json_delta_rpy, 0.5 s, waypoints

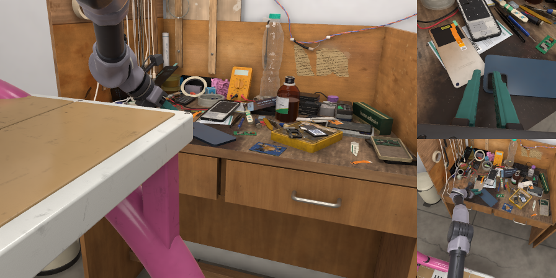R 50 780 792, 38 65 -66, 87 -50 1, 19. Camera 456 -130 1101, -31 88 -35, 94 34 1

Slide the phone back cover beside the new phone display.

{"arm": {"position": {"x": -0.6, "y": -0.7, "z": -18.1}, "rotation": {"roll": 0.1, "pitch": 0.0, "yaw": 0.0}}}
